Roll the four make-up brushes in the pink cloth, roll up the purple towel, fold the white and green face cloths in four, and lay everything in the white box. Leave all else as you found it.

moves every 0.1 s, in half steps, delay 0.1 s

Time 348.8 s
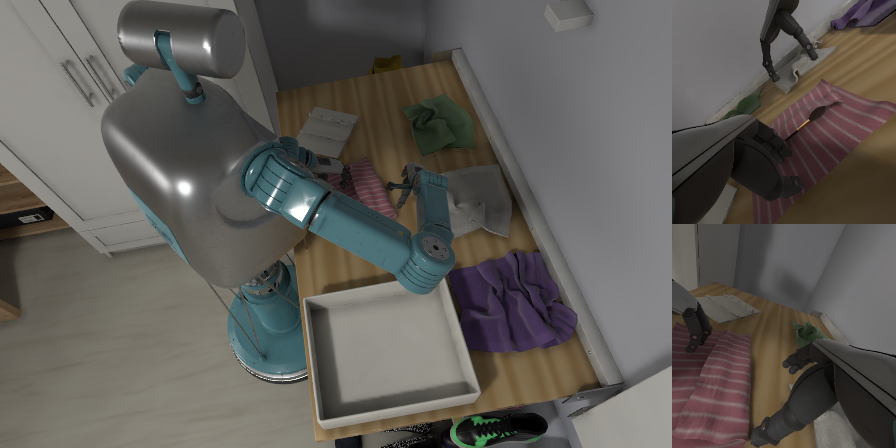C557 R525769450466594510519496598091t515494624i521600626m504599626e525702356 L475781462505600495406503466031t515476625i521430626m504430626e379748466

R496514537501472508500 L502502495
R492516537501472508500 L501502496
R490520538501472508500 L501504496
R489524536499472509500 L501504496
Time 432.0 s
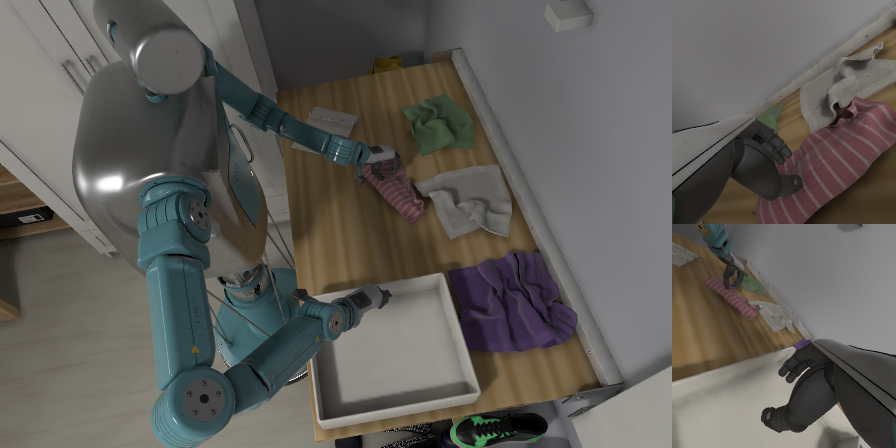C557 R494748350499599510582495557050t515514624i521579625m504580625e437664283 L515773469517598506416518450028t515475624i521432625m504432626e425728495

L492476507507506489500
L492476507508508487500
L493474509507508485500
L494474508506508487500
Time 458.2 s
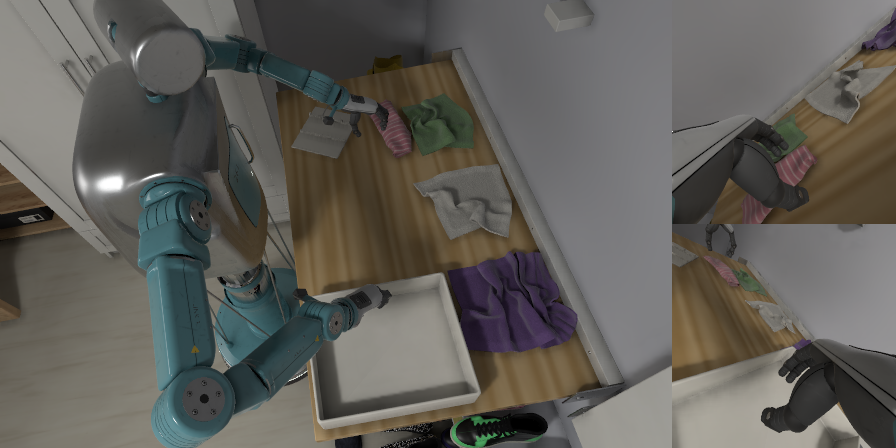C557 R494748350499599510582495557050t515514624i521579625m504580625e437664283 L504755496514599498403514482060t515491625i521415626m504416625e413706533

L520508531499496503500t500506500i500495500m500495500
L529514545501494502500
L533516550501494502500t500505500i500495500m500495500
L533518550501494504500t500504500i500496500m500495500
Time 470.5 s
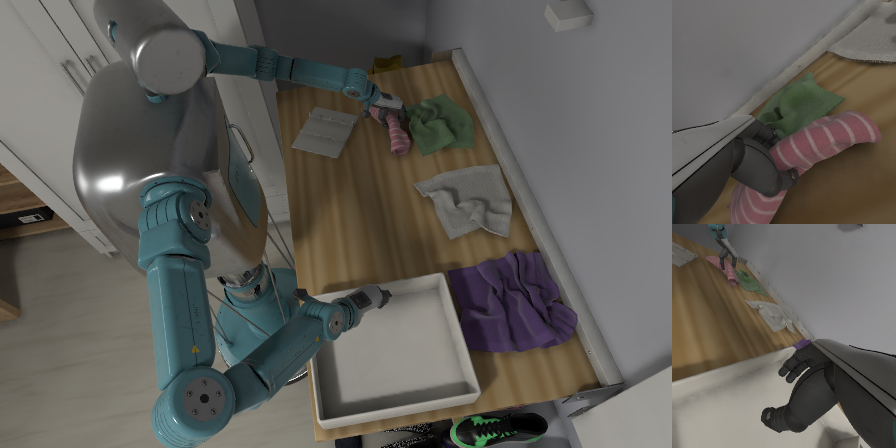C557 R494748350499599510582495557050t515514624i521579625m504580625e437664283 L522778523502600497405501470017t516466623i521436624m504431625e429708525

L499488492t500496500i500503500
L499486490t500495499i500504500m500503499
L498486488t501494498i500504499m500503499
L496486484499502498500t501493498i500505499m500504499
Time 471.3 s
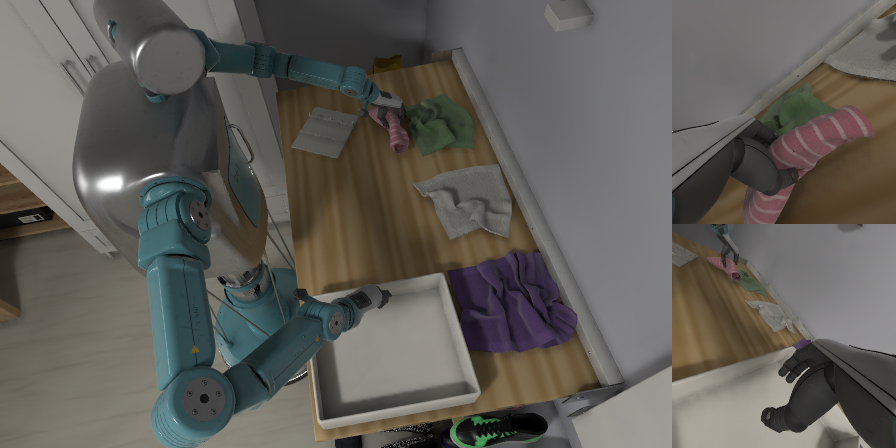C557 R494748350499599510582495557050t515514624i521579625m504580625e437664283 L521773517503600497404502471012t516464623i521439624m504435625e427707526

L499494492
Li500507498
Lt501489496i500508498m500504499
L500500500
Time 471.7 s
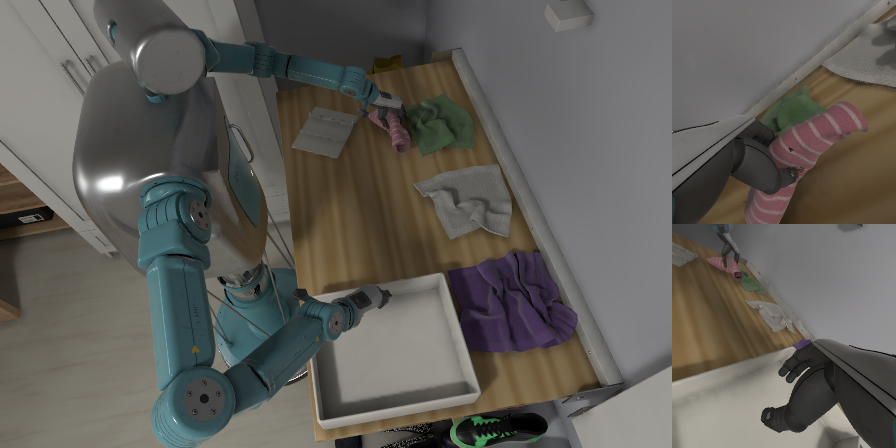C557 R494748350499599510582495557050t515514624i521579625m504580625e437664283 L521772516503600497404502472011t516463623i521439624m504435625e427707526

hold
Lt501488496m500505498
hold
hold
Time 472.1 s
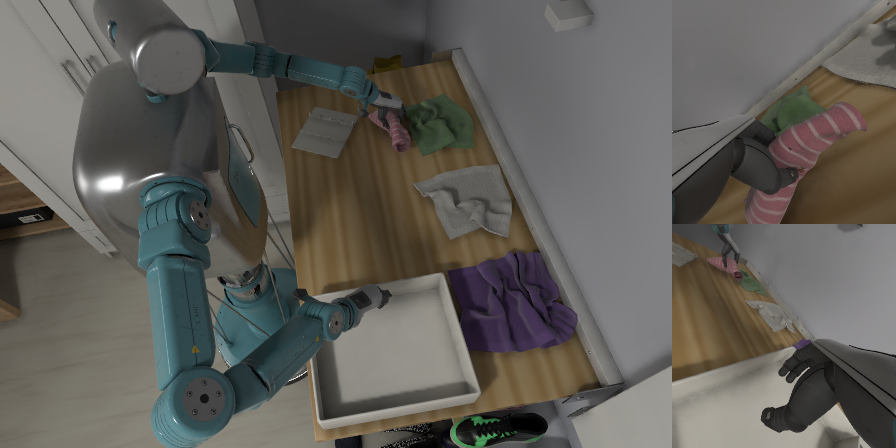C557 R494748350499599510582495557050t515514624i521579625m504580625e437664283 L521773516503600497404501472010t516463623i521439625m504436625e427707526

hold
Li500508497
hold
L499498498502500499500
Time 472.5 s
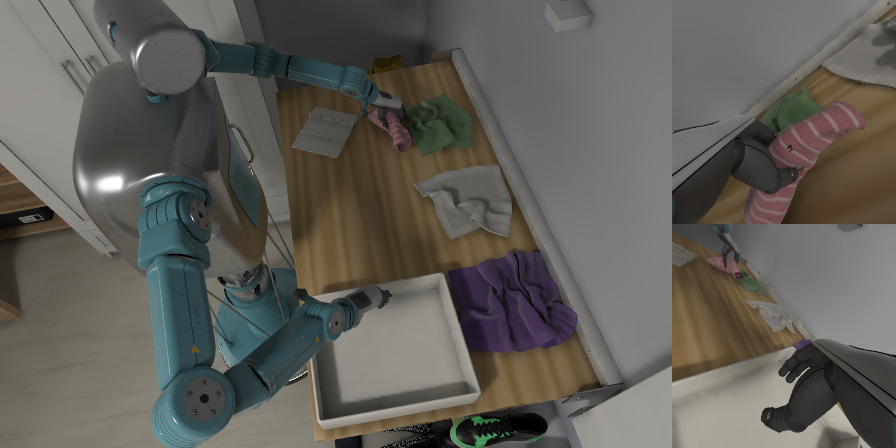C557 R494749350499599510582495557050t515514624i521579625m504580625e437664283 L521773516503600497404501472010t516463623i521440625m504436624e427707526

L498494494506500498500
L497492486508502499500
L497488480511502500500
L495488474513504500500
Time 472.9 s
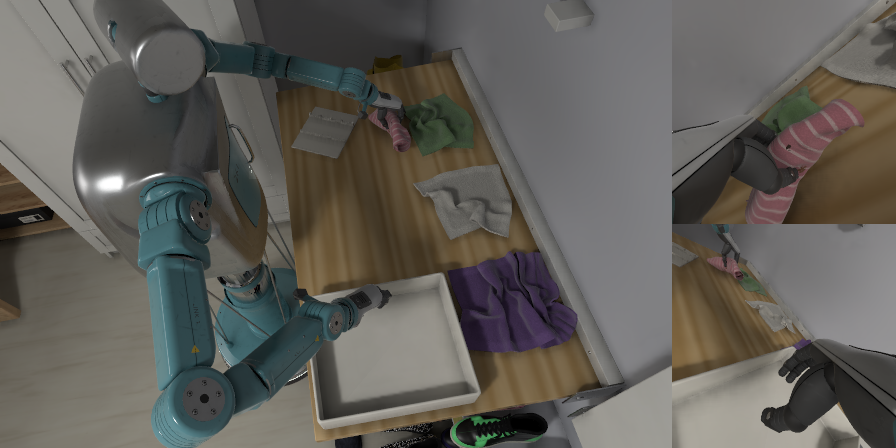C557 R494748350499599510582495557050t515514624i521579625m504580625e437664283 L521771514503600502404503473010t516463623i521440624m504436624e427708526

L494492472512504498500
L493496469508502497500m501504499
L491498463506502498500
L491500458506504498500
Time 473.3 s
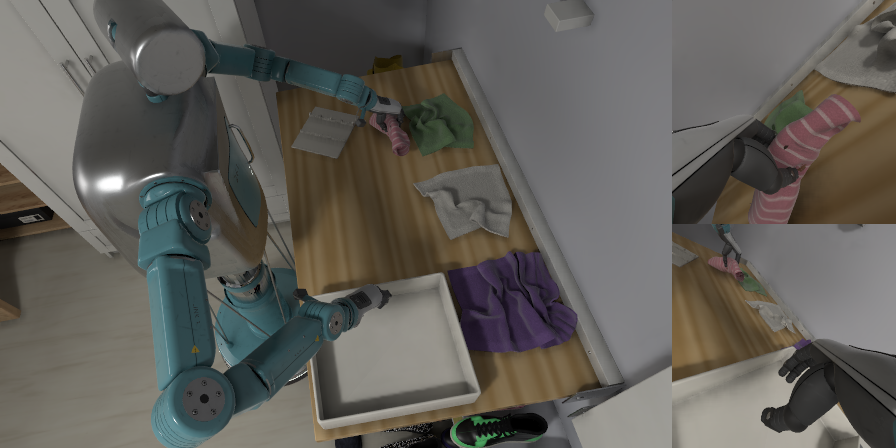C557 R494748350499599510582495557050t515514624i521579625m504580625e437664283 L520770509504600508404506474010t516463623i521440624m504437624e426710524

L491500457506504498500
L490500455506502498500
L489500451505502496500
L489500451503502497500
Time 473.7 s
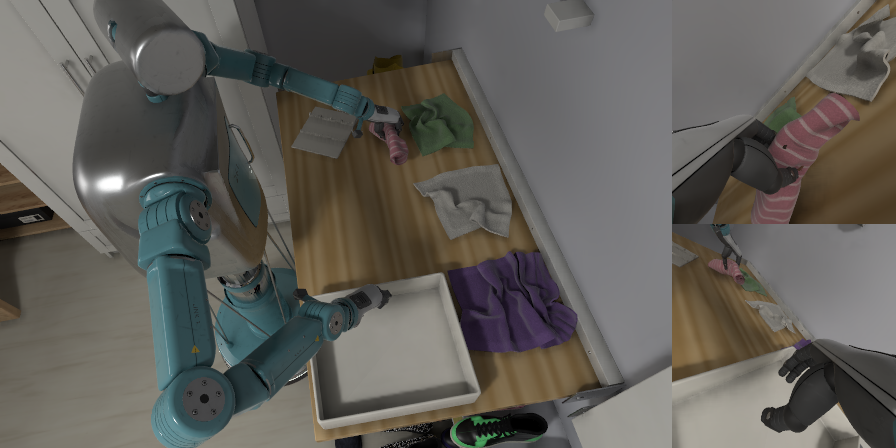C557 R494748350499599510582495557050t515514624i521579625m504580625e437664283 L518770500506599512403509477010t516463623i521440624m505437625e426713521

L489500451504504499500
L491500450504504499500i499507498e505510483
L489500453e505508483
L491498457501502497500e503510484
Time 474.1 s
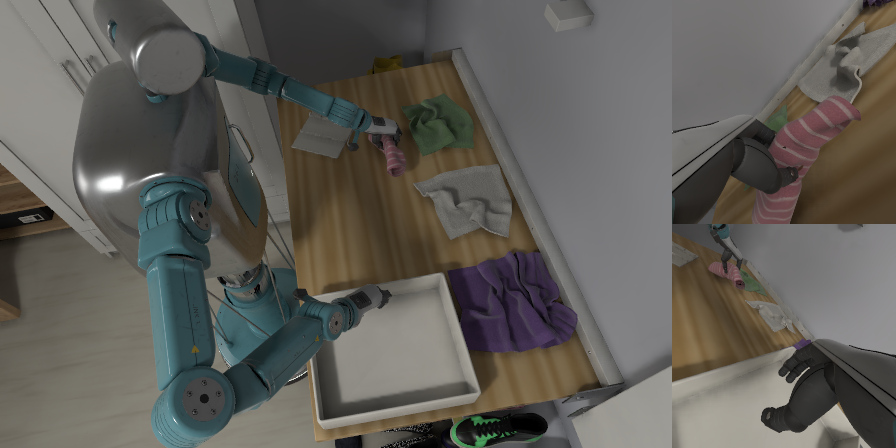C557 R494748350499599510582495557050t515514624i521579625m504580625e437664283 L516770490508599514403511479009t516463623i521440624m505437625e427716517

L491500458501504497500e501512485
L492502460501504497500e501512485
L493502462499504498500i500508498
L491502463499502498500
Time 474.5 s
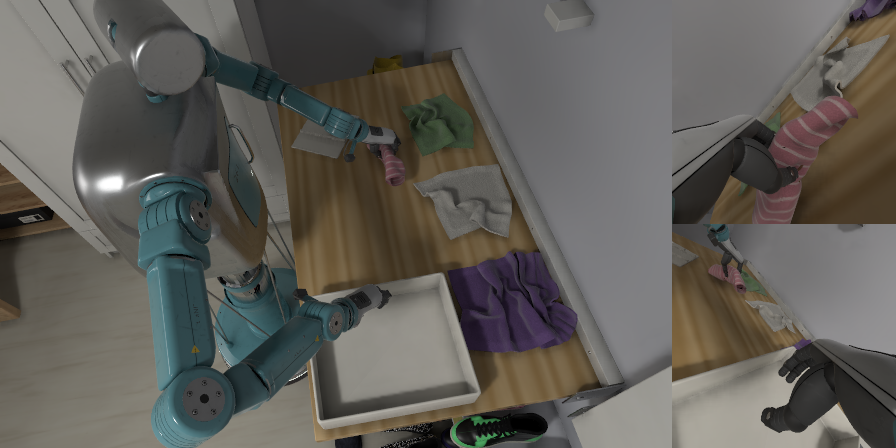C557 R494749350499599510582495557050t515514624i521579625m504580625e437664283 L514770480510598515402513482009t516462623i521440625m505437625e427718514

L493502462501502496500
L494504464501504496500t501488496
L494506464m500505499
L494506464499504498500
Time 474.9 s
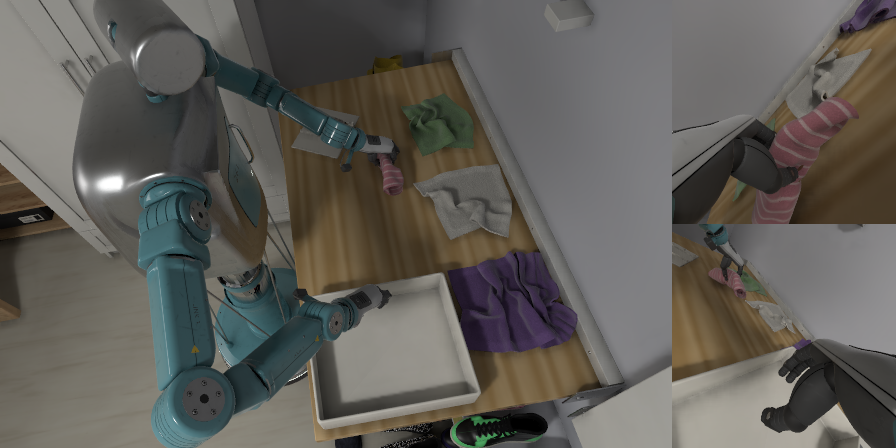C557 R494748350499599510582495557050t515514624i521579625m504580625e437664283 L513771474513598515402515484009t516462623i521440625m505437625e427721510

L494506466499504498500
L495506468499504498500i499508497
L493508469499504498500
L494506472
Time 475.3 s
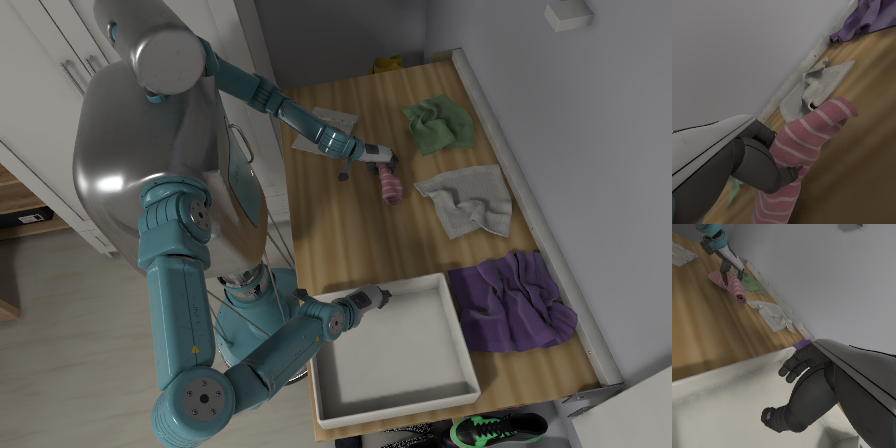C557 R494748350499599510582495557050t515514624i521579625m504580625e437664283 L512772466515598514402516486009t516462623i521440625m504437625e427723506

L496506478497502499500
L497504486
hold
Lt501489496
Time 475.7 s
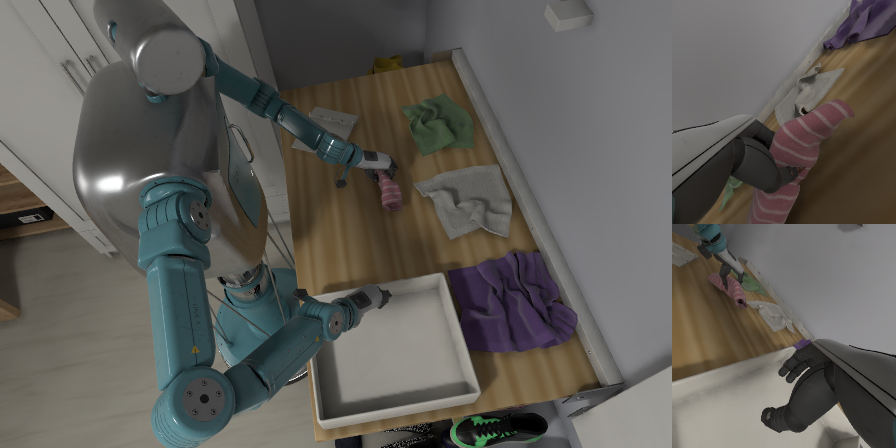C557 R494749350499599510582495557050t515514624i521579625m504580625e437664283 L511773462515598513402517488006t516461623i521442624m504438625e427724505

hold
hold
hold
hold
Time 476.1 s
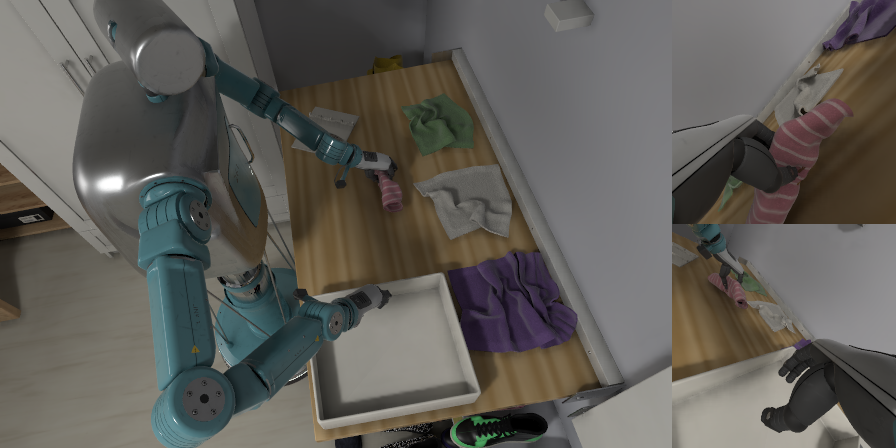C557 R494749350499599510582495557050t515514624i521579625m504580625e437664283 L511773462515598512402517488006t516461623i521442624m504438625e427724505

hold
hold
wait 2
L500504500499500498500
L499508498
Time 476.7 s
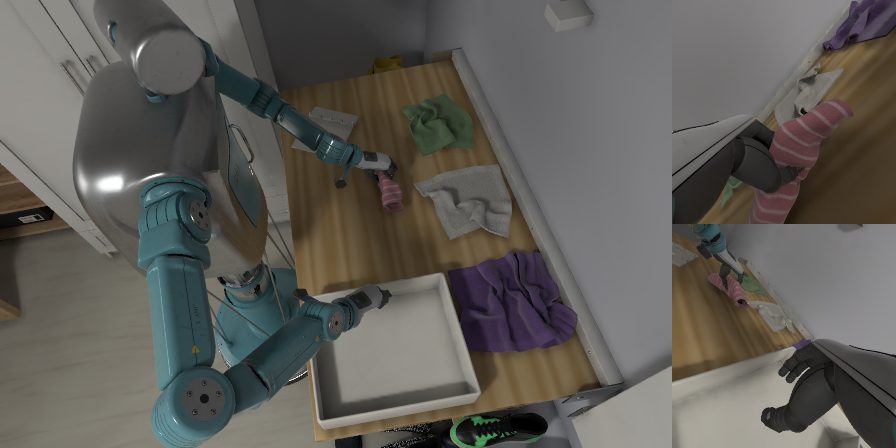C557 R494749350499599510582495557050t515514624i521579625m504580625e437664283 L511774462516598512402518488006t516461623i521442624m504438625e426724505

L499514496495502498500
L498516494493502498500
L498516494495500498500e496500501
L498516494495500498500
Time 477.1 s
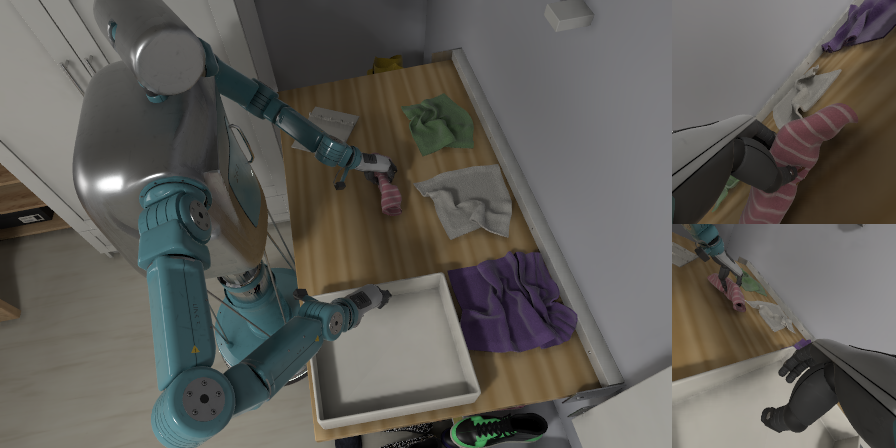C557 R494748350499599510582495557050t515514624i521579625m504580625e437664283 L511776461517598509402518488005t515461623i521441624m504439625e425724504

L498514494495500498500
L495514498495500498500
L495512498495500498500
L495512498495500498500
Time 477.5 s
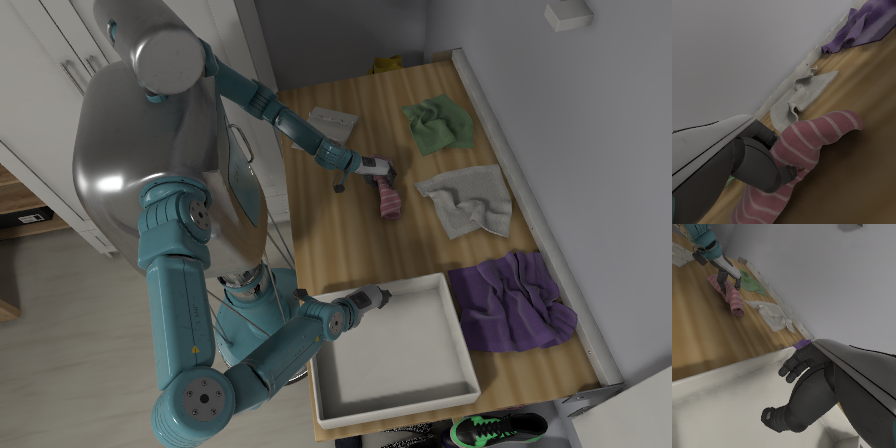C557 R494749350499599510582495557050t515514624i521579625m504580625e437664283 L510779460519598506403520487005t515460623i521441625m504439625e424725504

L495512498495500498500
L493512498
L490514497496500499500i500509497
L490516497
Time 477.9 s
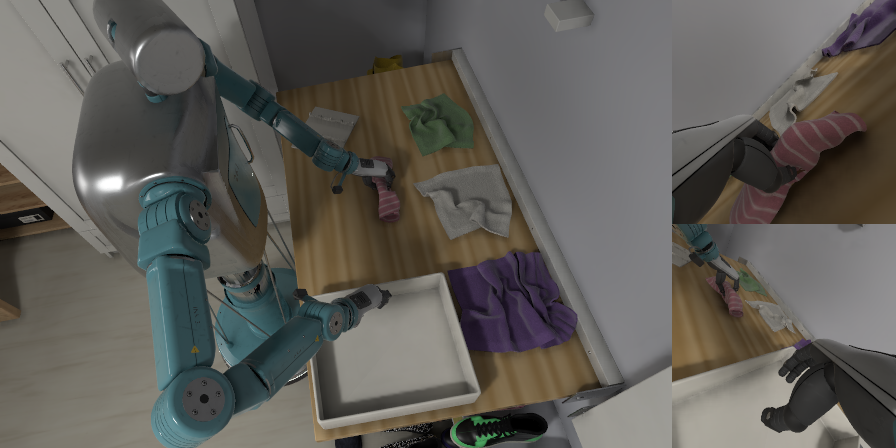C557 R494748350499599510582495557050t515514624i521579625m504580625e437664283 L509780460521598503403521486005t515460622i521440625m504438625e422725504

L490516497t502491497i500509497
L490518497499500503500t501497499i500506498m500502499
Lt501500501i500504499m500501500
L494514500
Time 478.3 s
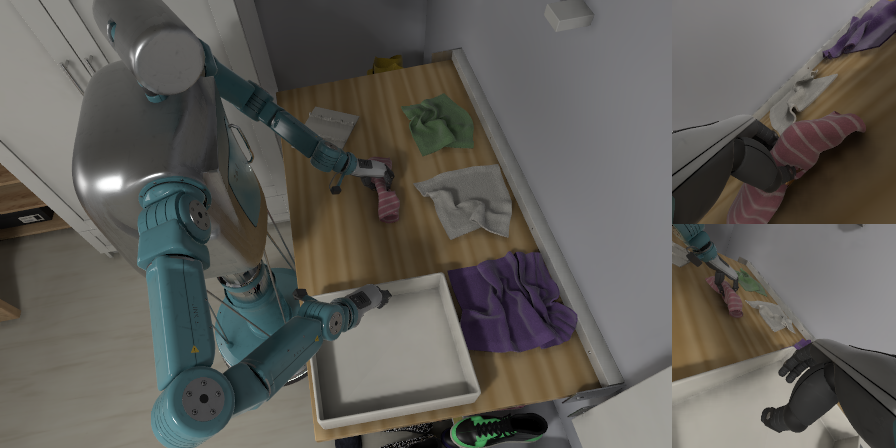C557 R494749350499599510582495557050t515514624i521579625m504580625e437664283 L508781459522597502404522486007t515460622i521438625m504437625e421726504

hold
hold
Lm500503499
Li500506498
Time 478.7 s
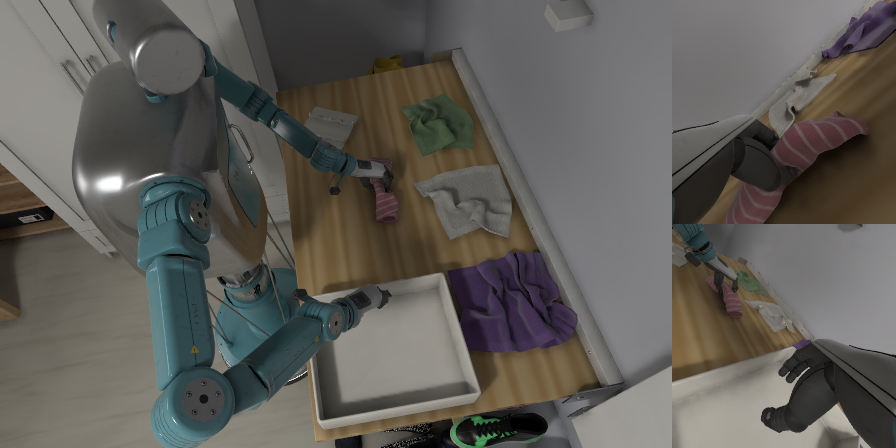C557 R494748350499599510582495557050t515514624i521579625m504580625e437664283 L508781459522598502403522486008t515461623i521438626m504437625e421726504

Lt500498499
hold
L500500500500500500500
hold
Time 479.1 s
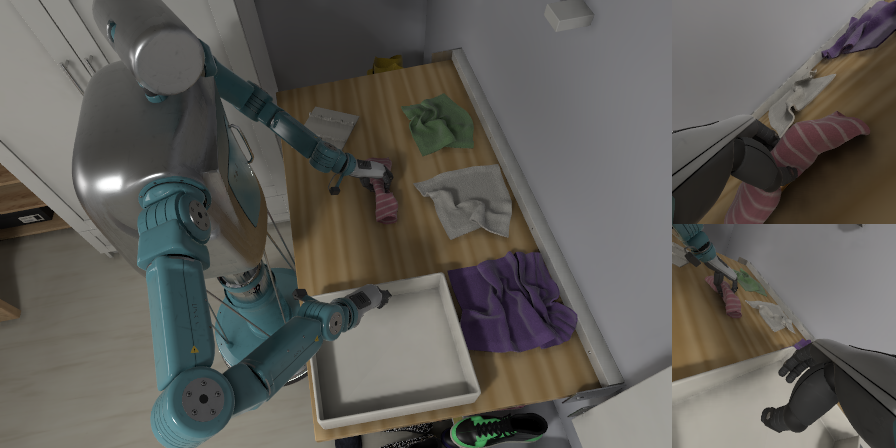C557 R494748350499599510582495557050t515514624i521579625m504580625e437664283 L508781459522598501403522486008t515461623i521438625m504438625e421726505

hold
L500502500t501496499i499505499
Lt501495499i499506499
L500500500t501494498m500502499
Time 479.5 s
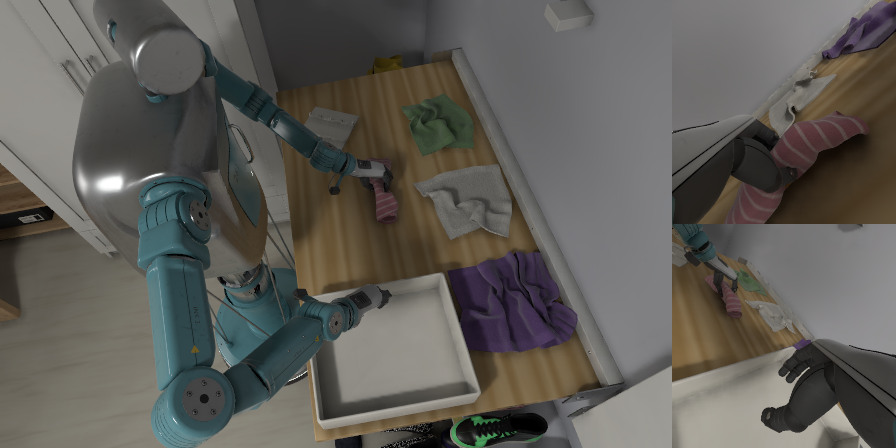C557 R494748350499599510582495557050t515514624i521579625m504580625e437664283 L508781459522598501403522486007t515461623i521439625m504438625e421726505

Lt501493498i500507498
Lt501492497i500508497m500503499
Lt501491497
L500504500t501490497i500508497
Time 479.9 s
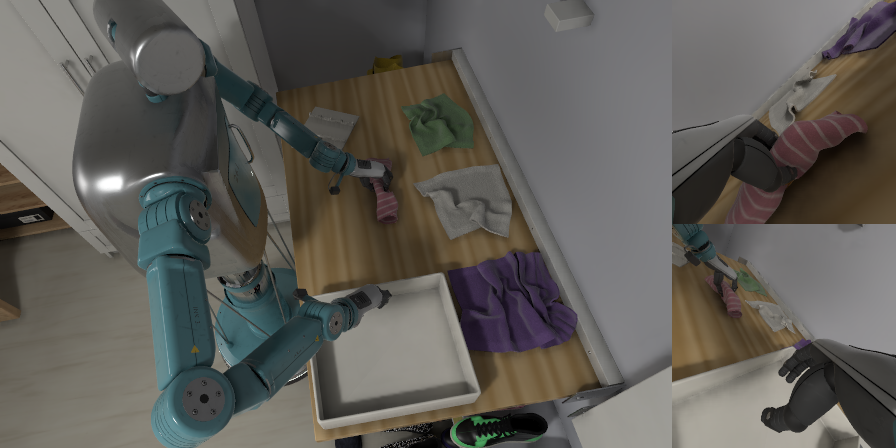C557 R494748350499599510582495557050t515514624i521579625m504580625e437664283 L508781459522598501403522486005t515460623i521441625m504439625e421726505

L499512503t501489496m500504498
L497516503499500503500t501491497m500504499
L497518503t501496499i499504499m500502500
L497520503501500504500t501498499i499503499
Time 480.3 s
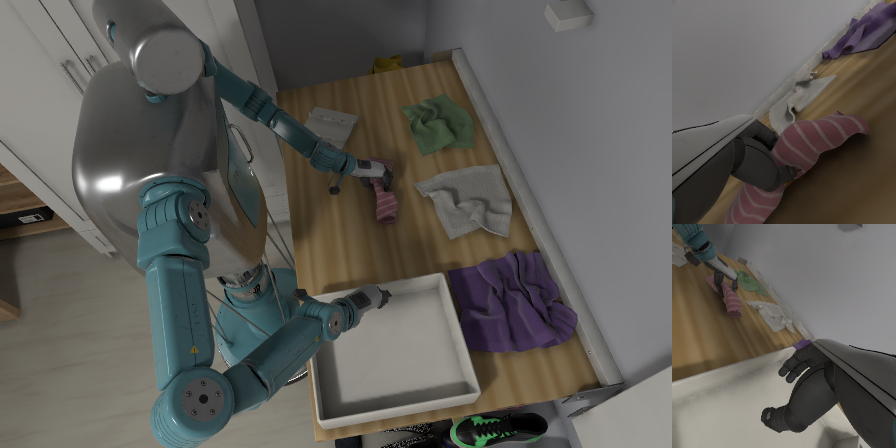C557 R494748350499599510582495557050t515514624i521579625m504580625e437664283 L508781459522598501403522486005t515459623i521441625m504438625e421726505

Lt501501500i500502499m500502499
Lt500508501i500498500m500499500
L494520502t500510502i500496500m500498500
L494520502499500504500t500512502i500495501m500497501
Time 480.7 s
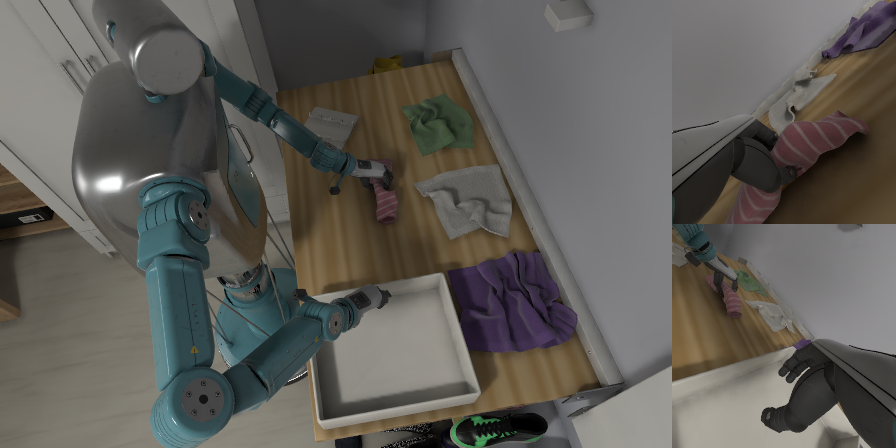C557 R494749350499599510582495557050t515514624i521579625m504580625e437664283 L508781459522598501403522486010t515464623i521439625m504437625e421726504

Lt500511501i500493501m500496501
Lt500506500i500492501m500495501
Lt500504500i500490501m500493501
L497518503i500490501
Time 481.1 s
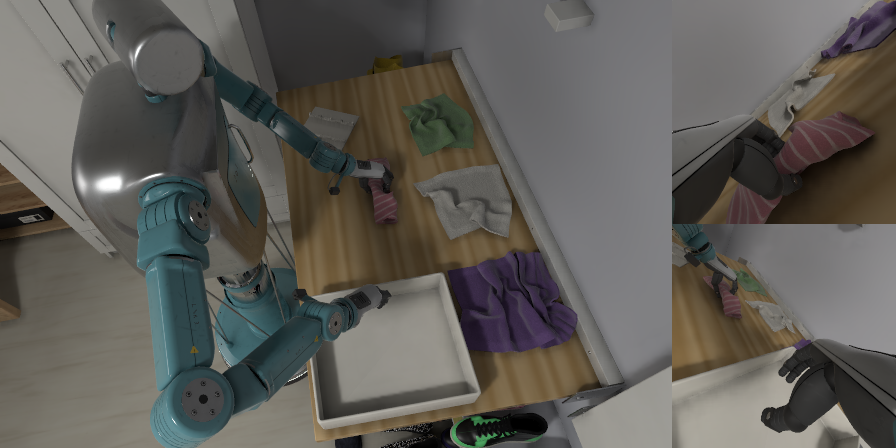C557 R494748350499599510582495557050t515514624i521579625m504580625e437664283 L508782459522598501403522486026t515475624i521435625m504433624e421726504

Lt500503500i500488500m500492501
Lt500503500i500490500m500494501
Li500496500
L496510501t500505500i500499500m500497501
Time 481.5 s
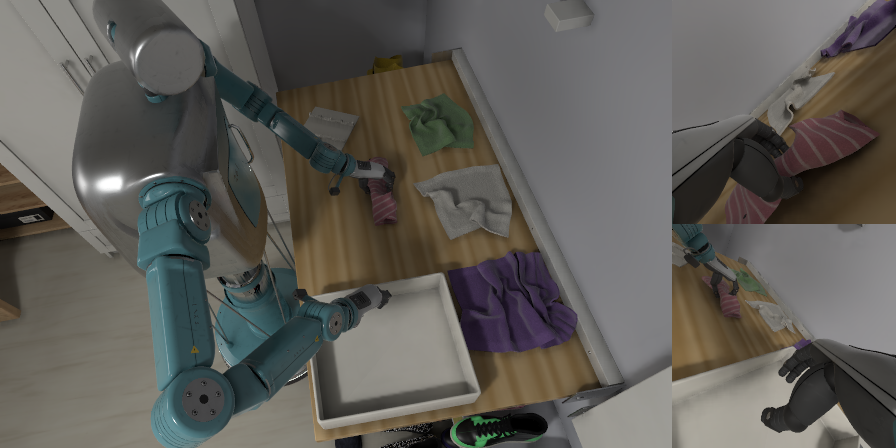C557 R494748350499599510582495557050t515514624i521579625m504580625e437664283 L508783459521598501403521486039t515477624i521422625m504423625e421726504

L496508501t500506500i500502500
Lt500511500i500499500m500496500
Lt500512500
L494506500t500512501
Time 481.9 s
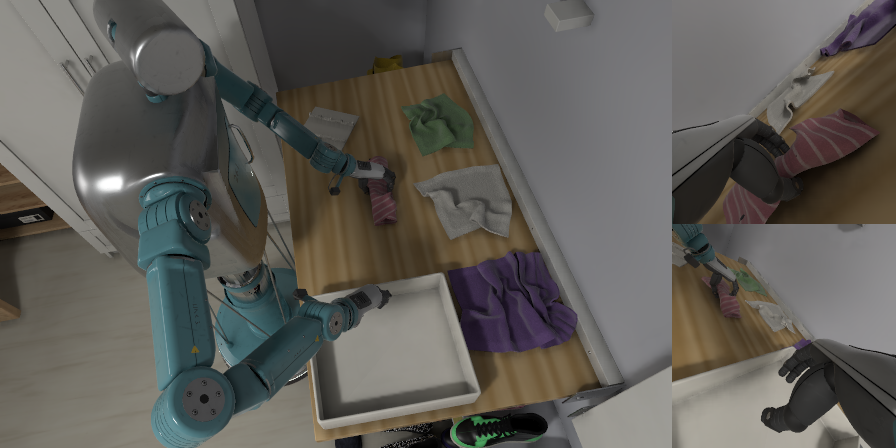C557 R494748350499599510582495557050t515514624i521579625m504580625e437664283 L508783459521598501403520486043t515479624i521422625m504420626e421726504

Lt500512501m500502500
Lt500514500i500497500m500500499
L496506501t500514500
Lt500516500i500496500m500497500
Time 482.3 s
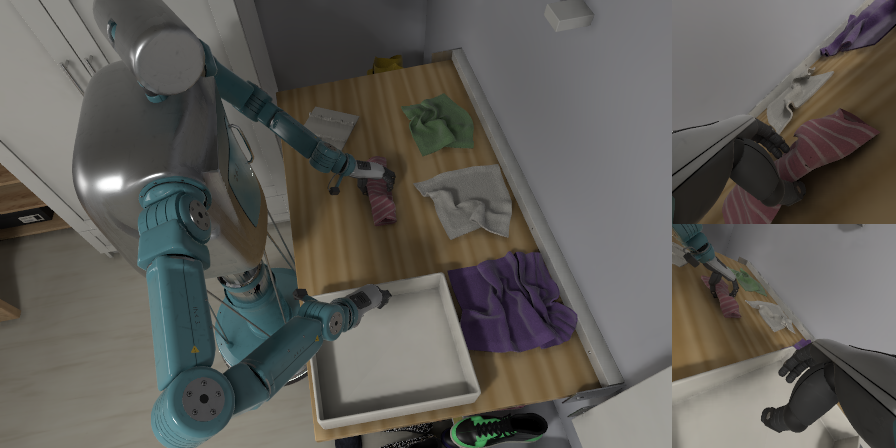C557 R494748350499599510582495557050t515514624i521579625m504580625e437664283 L507782459520598501403520486052t516486624i521419625m504419625e420726505

L496504501t500514500
L496504501t500514500i500496500m500496500
L496502501
L496498501t499510499i500497500m500497500
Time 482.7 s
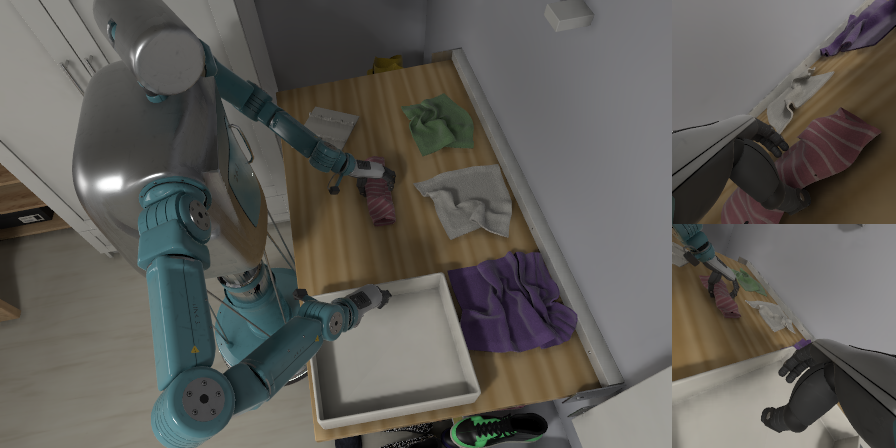C557 R494748350499599510582495557050t515514624i521579625m504580625e437664283 L507782459520598501403520486064t516496624i521416625m504416625e420726505

L498492501i500498500
L499482503499500498500t499503499i500497500m500497500
L499474504499500496500t500494501m500498500
L499470503499500496500t500493501i500498500m500498500
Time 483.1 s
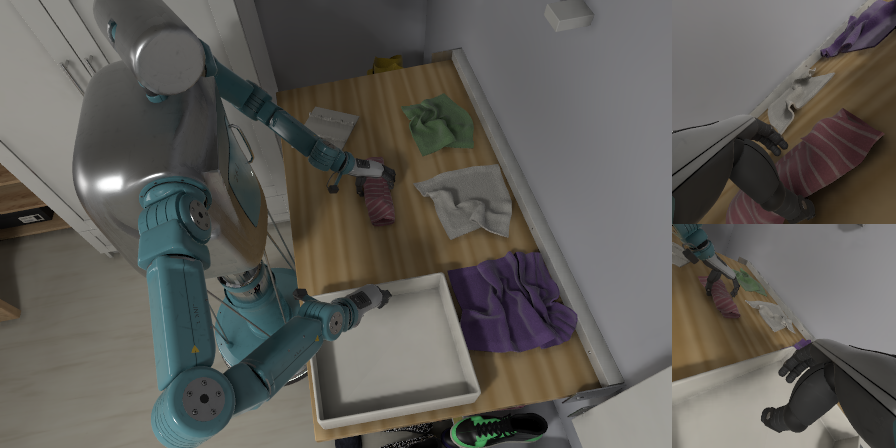C557 R494748350499599510582495557050t515514624i521579625m504580625e437664283 L507779460521598501403521486075t515502623i521412625m504412625e420725506

L501468502499500496500t500493501
L501468504i500499500m500499500
L499472504499500498500i500499500m500499500
L499480503499500498500
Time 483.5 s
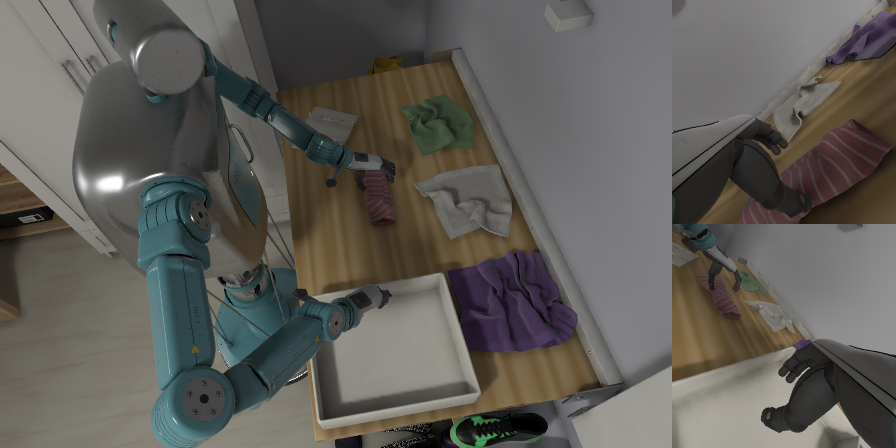C557 R494748350499599510582495557050t515514624i521579625m504580625e437664283 L507772461523597500404523486069t515496624i521411625m504411625e419724509

hold
L500498500
hold
hold
L503498501499500504500t500499500i500501500m500501500
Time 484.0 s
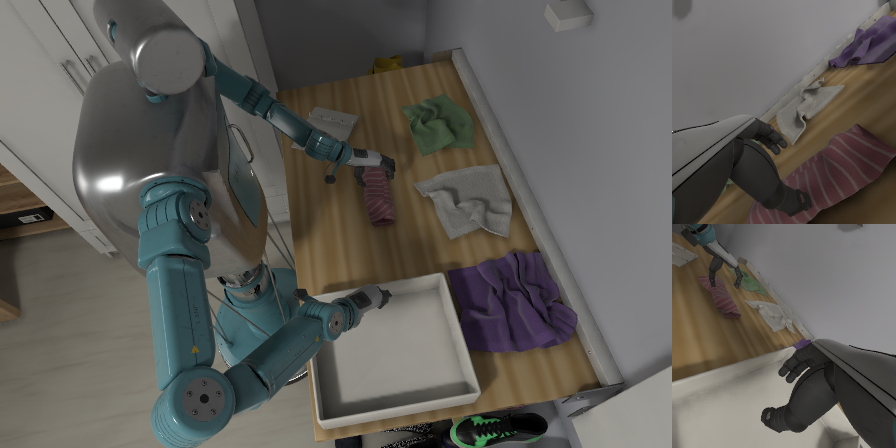C557 R494748350499599510582495557050t515514624i521579625m504580625e437664283 L506771461523597500404523486070t515496624i521411625m504411625e419724509

L505498502498500511500t500497500i500503500m500503500
L508496504497502520500m500501500e531484508
L510494505496502525500t500492500i500505500m500503500
L511494507497504527500t500496500i500503500m500503500
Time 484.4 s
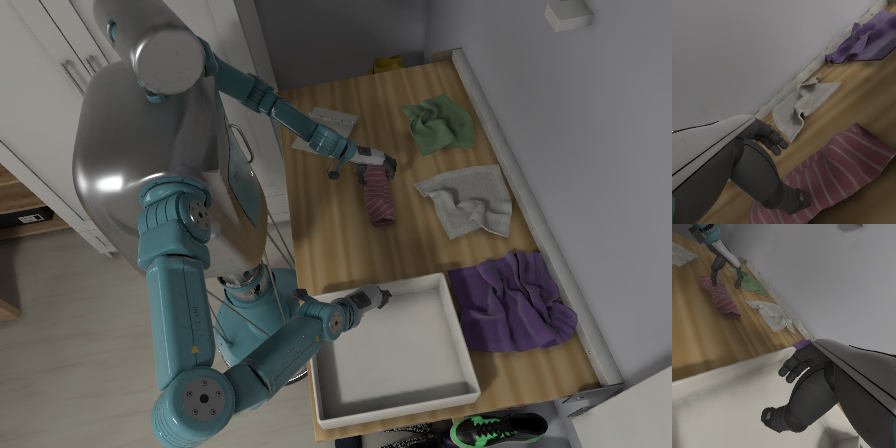C557 R494748350499599510582495557050t515514624i521579625m504580625e437664283 L508770461509600497401508486061t515491624i521415625m504414625e424722510

L511496507496504529500t500496500i500503500
L509496507496504529500t500499500i500502500
L510498505495502527500t500499500
L510498505497502527500t500493500i500505500m500503500
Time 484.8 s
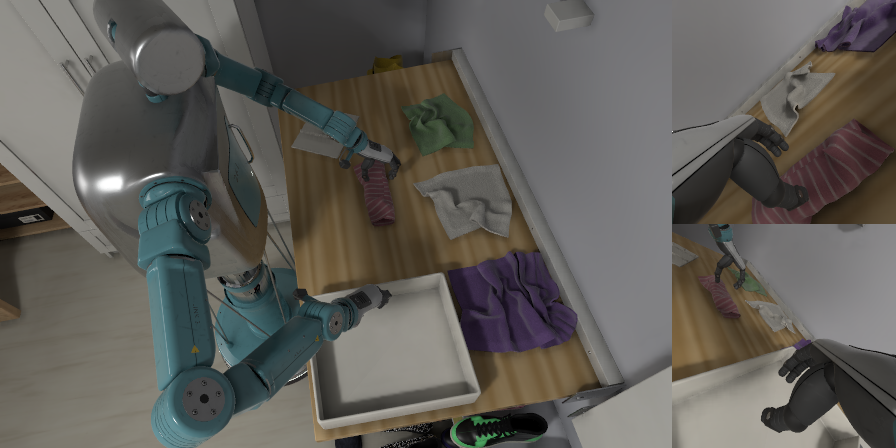C557 R494748350499599510582495557050t515514624i521579625m504580625e437664283 L509770463491599494401490488057t515489624i521417625m504416625e432718509

L508500506497504529500t500496500m500505500
L509500507497504529500t500497500m500505500
L511502507496504531500t500499500m500501500
L511502507497504533500t500493500i500505500m500501500
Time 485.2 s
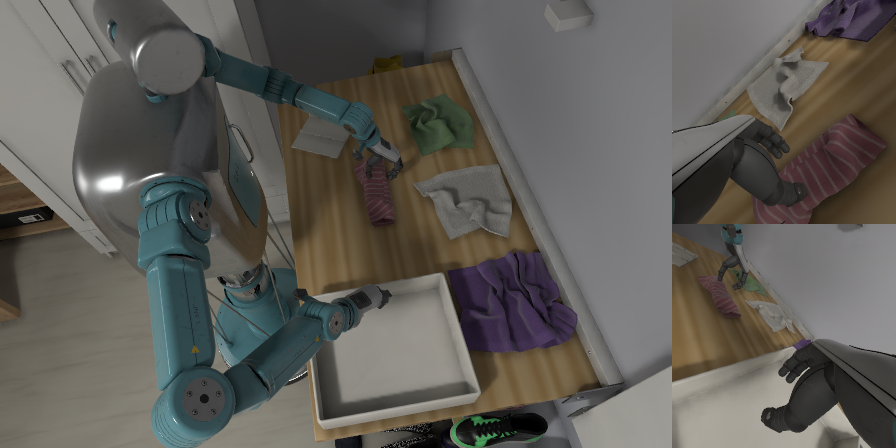C557 R494748350499599510582495557050t515514624i521579625m504580625e437664283 L510770464467594492406466492048t515484624i521422625m504420625e440714506

L512504509498504535500t500496500m500505500
L512504509498504535500t500497500
L512506509498504535500t500498500i500503500m500505500
L511508507497502533500t500499500i500501500m500500499
